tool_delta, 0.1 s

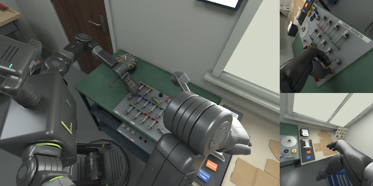R 175 402 140, 0 100 0, 98 0 22, 96, tips 15 -12 123, 21 106 124, 4 106 125, -13 107 122, -28 104 102. L -70 883 653, -7 94 32, -76 -26 59, 15, tips 15 -32 124, 24 -61 125, 6 -61 125, -10 -40 66, -21 -39 60. Base. Camera 943, -1 80 59, 100 1 0

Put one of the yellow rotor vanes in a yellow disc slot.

R500500500 L503496513500500499499t500499500i500500500r500500500l499500500 B500500500
